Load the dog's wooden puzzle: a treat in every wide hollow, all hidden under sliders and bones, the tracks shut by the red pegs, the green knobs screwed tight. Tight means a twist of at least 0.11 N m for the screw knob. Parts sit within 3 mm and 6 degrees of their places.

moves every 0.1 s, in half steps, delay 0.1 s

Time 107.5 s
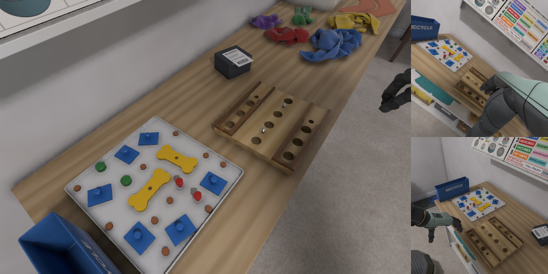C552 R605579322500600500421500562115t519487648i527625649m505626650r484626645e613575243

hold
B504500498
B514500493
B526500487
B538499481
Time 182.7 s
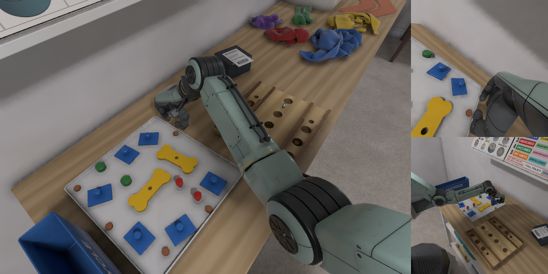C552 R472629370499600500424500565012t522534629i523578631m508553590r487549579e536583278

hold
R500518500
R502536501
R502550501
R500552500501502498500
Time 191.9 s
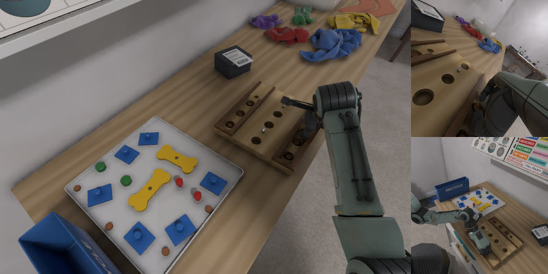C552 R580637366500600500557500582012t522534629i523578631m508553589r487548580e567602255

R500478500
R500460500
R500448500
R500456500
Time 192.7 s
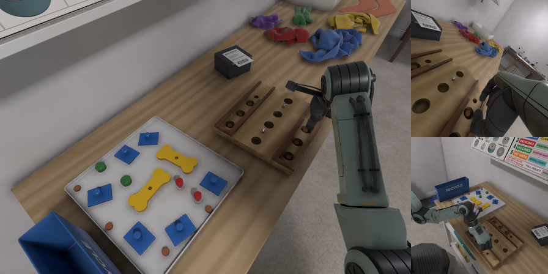C552 R581625366500600500557500582012t522535629i523578631m508553589r487548580e567600258

hold
Rt500499501i499502502
Rt501493509i498511512
Rt500476519i496528519
Rt500465519i497538516
Rt498464510i499533505
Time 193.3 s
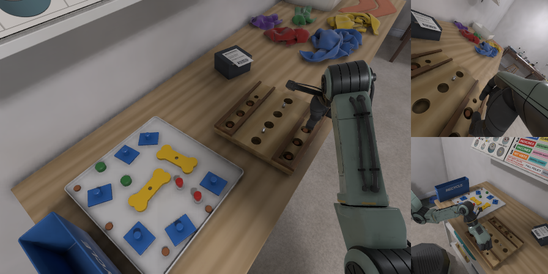C552 R581625366500600500557500582026t523527638i521591643m508553589r487548580e567600259

Rt498476501i500516499
Rt498488498i501507498
Rt498494498i500506498
hold
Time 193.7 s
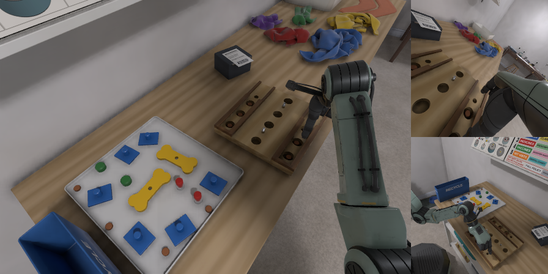C552 R581625366500600500557500582077t521490648i519620650m508553589r487548580e567600259

hold
Rt500499500
R496496499t500508502i500492502
R488482497t500512502i500488502
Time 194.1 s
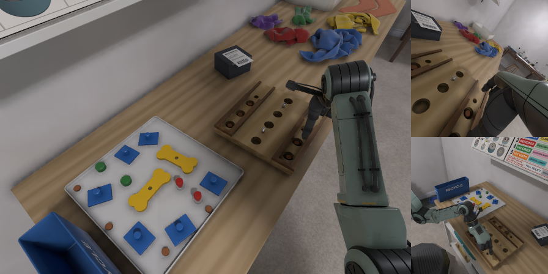C552 R581625366500600500557500582082t519487647i520625648m508553589r487548580e567600259

R471470492500496500500t500515501i500486501
R438468484500488500500t500512500i500488500
R409474476500480500500t500509500i500490500
R396484472500472500500t500509500i500490500
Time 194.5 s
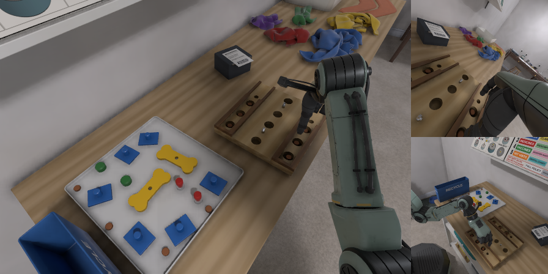C552 R571619363500600501551499586057t519504649i520608650m508553589r487548580e565600258

R394492470498468499500t500510500i500489500
R394498470498464501500t500510500i500489500
R394500472499462502500t500510500i500489500
R392502471499462502500t500510500i500489500
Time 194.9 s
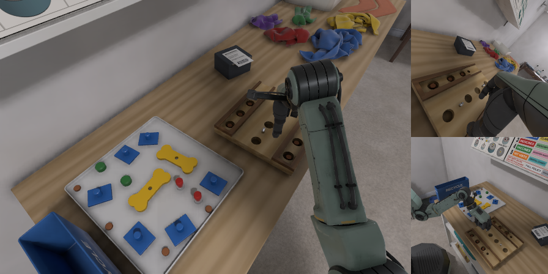C552 R547617357500600500529500596039t519515649i520595650m508553589r487548580e559602254

R392500471499464502500t500509500i500489500
R392500471499464502500t500510500i501488500
R392500471498464501500t500510500i500495500
R392500471498462501500t500510500i500495500
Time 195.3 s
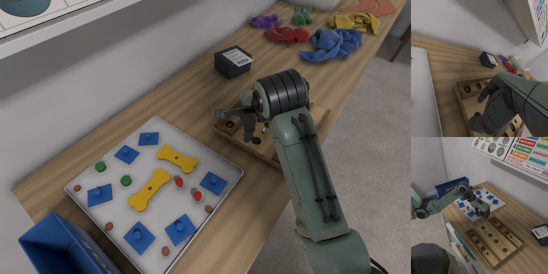C552 R524617351500600500501500600021t519526649i520581650m508553589r487548580e555603251

R392500471499462502500t500502499i500496499r500500499
R394500472499464502500t500500499i500499500r500500501
R394500472499464502500t500502500i500499500r500500501
R392500471499464502500t500504500i500498500r500500499
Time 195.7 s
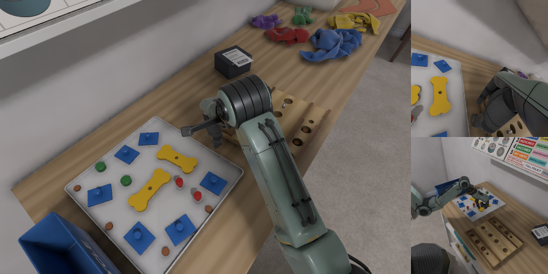C552 R500617345501600500474500596015t519531648i520578650m508553589r487548580e549602251

R394500472499464502500m500500497r500500497
R394500472499462502500t500501500i500499500m500500501r500500499
R391500473499462502500i500501500m500500501r500500501
R393500474499464502500
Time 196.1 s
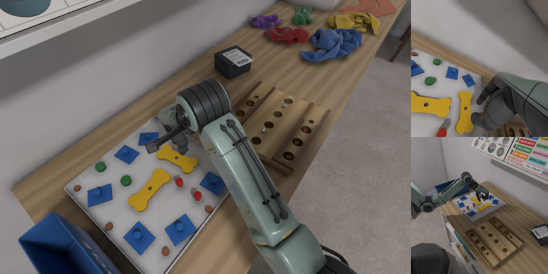C552 R476617338501600500448501585010t519535649i521577650m508553588r487548578e541599253

R393500474501464502500
R392500471499464502500
R392500471499464502500
R392498471499464502500
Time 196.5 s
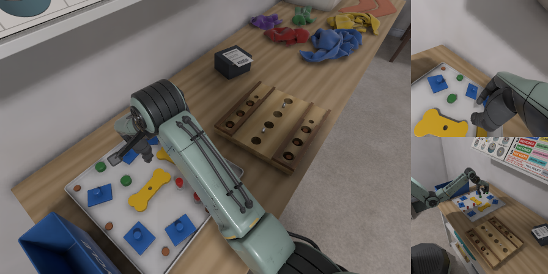C552 R452618332501600500427501568011t519535649i521578650m508553589r487548580e532594256

R394500472499464502500
R393500474499464504500
R393502474501464504500
R395506474501468502500
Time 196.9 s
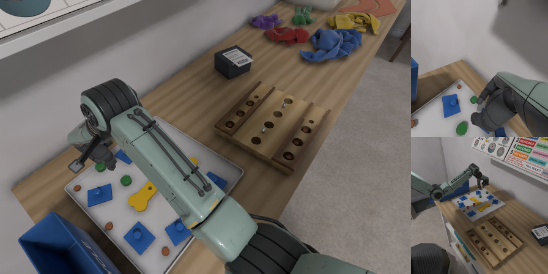C552 R429618326501600499411501545011t519535649i521578650m508553589r487548580e520586261

R401514474501474502500
R417520478499484502500
R438524484499492502500
R465522493
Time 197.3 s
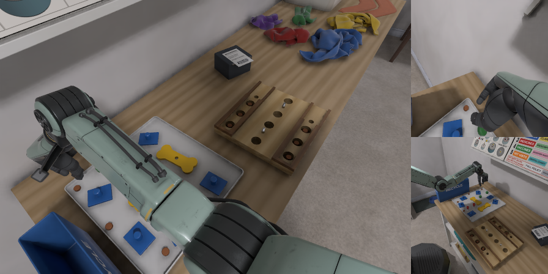C552 R409621321502600499404502529011t519535649i521578650m508553590r487548580e507575264

R484518498
R496510501
R499502502501500502500
hold
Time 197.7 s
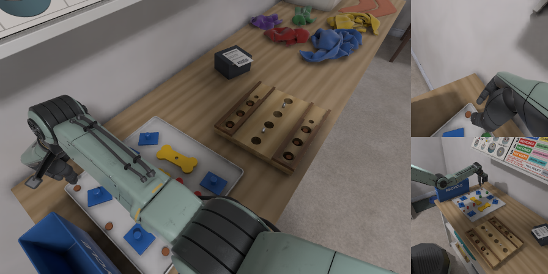C552 R405624320501600500404501529011t519535649i521578650m508553590r487548580e504572264

hold
hold
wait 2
R499512502t500503500i500498500
R499524504t500505500i500496500
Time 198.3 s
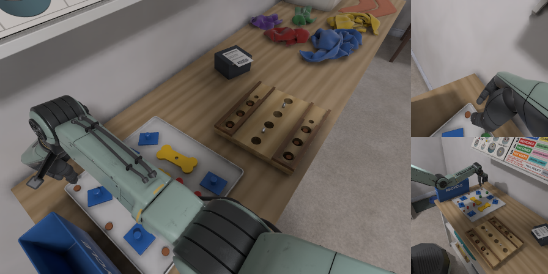C552 R405625320500600500404500529011t519535649i521578650m508553589r487548580e504572264

R499536502
R499542502t500504500i500496500
R500540500t500504500i501496500
R500530500t500499500i500499500
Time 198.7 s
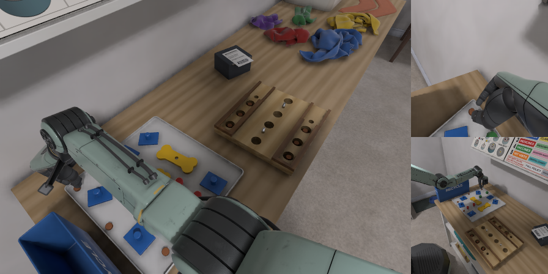C552 R405633321500600500404500528004t520540649i521574650m508553589r487548580e504571265

R500520500t500503499i500497499m500500498r500500498
R500512500t500501500i500499500m499500500r500500501
Rr500500501
Rt500502500i500498500m500500498r500500499
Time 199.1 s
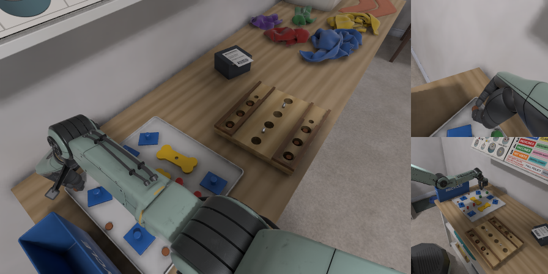C552 R405637321500600500404500529001t520542648i521571650m508553589r487548579e503571265

Rt500503499i500497499m501500496r500500496
hold
R502502501t500503499m500500497r500500497
R506502502m500500498r500501498
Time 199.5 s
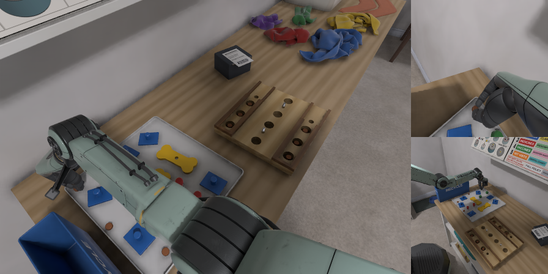C552 R405637321500600500404500529000t520543648i521570650m508553585r487548576e503571265

R513502506m500500498r500501498
R526502511
R538502514
R542502515
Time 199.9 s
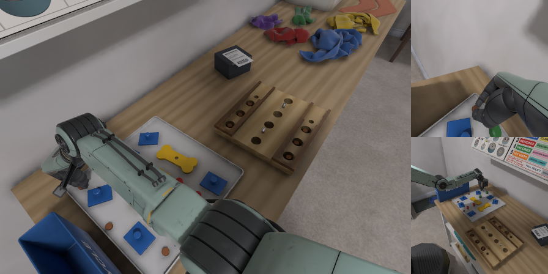C552 R409637322500600500404500529000t520543648i521570650m508553583r487549574e506573265

R541502517
R530502512
R519502507
R507502504
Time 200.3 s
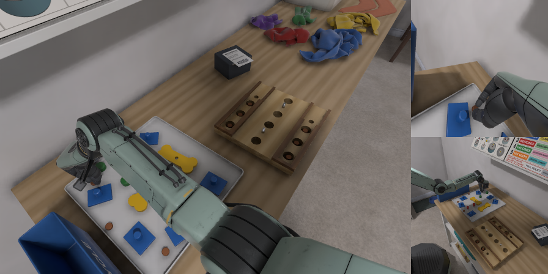C552 R417637325500600500404500529000t520544648i522570649m508553583r487549574e512578265

hold
hold
hold
R500488500t500501500i500499500
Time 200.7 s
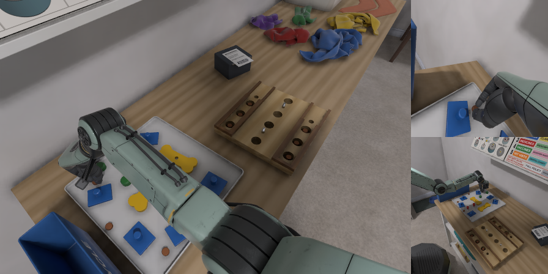C552 R417637326500600500404500529000t520544648i522570649m508553583r487549574e512579265

R500472500t500501500i500499500
R500464500t500497500i500502500m500500501r500500501
R500468500t500492500i499507500m500500503r500499503
R500480500t500491501i499508501m500499504r500499504
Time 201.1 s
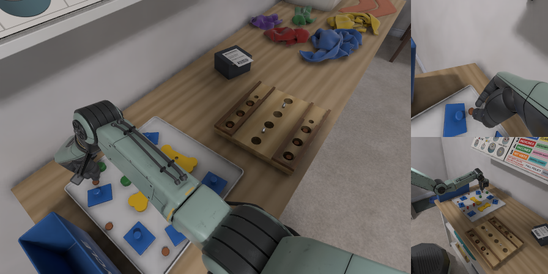C552 R417631325500600500404500529000t520543648i522570649m508553584r487549574e512579265

Rm500499504r500499504
Rm499500503r500500503
Rt500498500
Ri500501500
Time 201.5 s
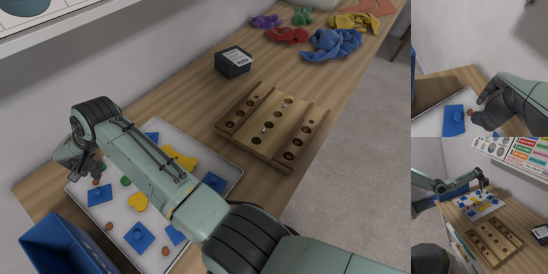C552 R417630326500600500404500529010t520535649i521577650m508552588r487548579e512578265

Rt500494501i499508501m500500501
Rt499481503i498523503
Rt500466502i499534501
Rt501463499i500535498
Rt501469496i501527495
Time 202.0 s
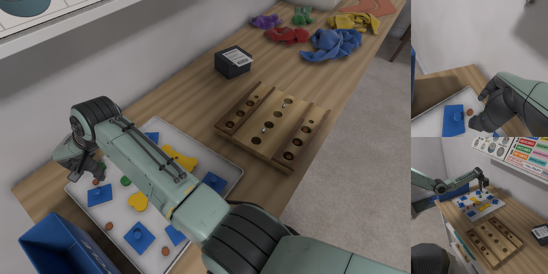C552 R417630326500600500404500529039t519518652i519598653m508552590r487549579e512578265

Ri500515496
hold
hold
R500500500500488500500t500501500i500498500
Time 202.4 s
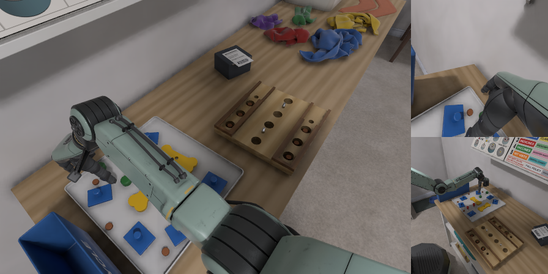C552 R417630326500600500404500529080t520488648i520621650m508552590r487549579e512578265

R500500500500474500500t500505501i500495500
R499498502500470500500t500509501i500493500
R501500502498470499500t500510501i500494499
R501498504498478501500t500511500
